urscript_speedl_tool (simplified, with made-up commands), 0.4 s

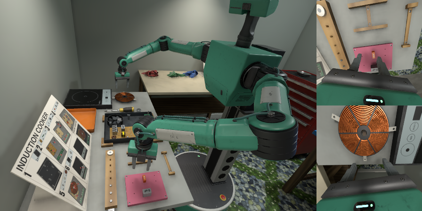R -230 593 1263, 0 100 0, -91 0 -40, 80. L -2 578 470, 0 100 0, 100 0 -6, 48. Base. Camera 661, 6 50 86, 99 -12 0

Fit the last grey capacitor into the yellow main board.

right: speedl(in_tool([0.001, 0.000, -0.001, 0.00, 0.00, 0.00]), a=5)
right: rq_move(68)
left: speedl(in_tool([-0.168, 0.081, 0.000, -0.01, -0.01, -0.69]), a=5)
left: rq_move(144)
set_base([0.000, 0.000, 0.000])
